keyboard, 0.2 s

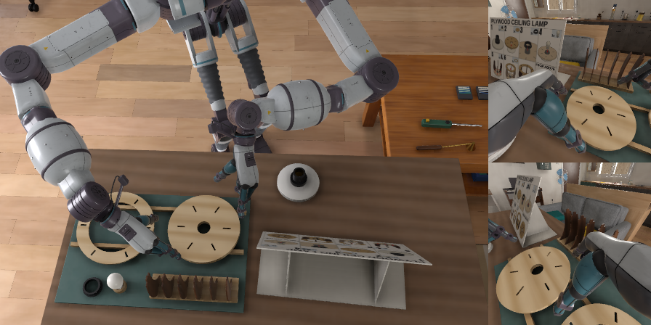R -282 1303 523, 42 87 27, 53 0 -85, 83, tips 21 -14 152, 22 125 154, 8 54 93. L -94 1288 647, -43 86 -26, -54 -1 84, 83, tips 21 14 152, 22 -125 154, 8 -54 93. Base. Camera 1394, -4 86 51, 100 4 0

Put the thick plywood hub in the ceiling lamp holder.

L> a3 f11 s2 l1
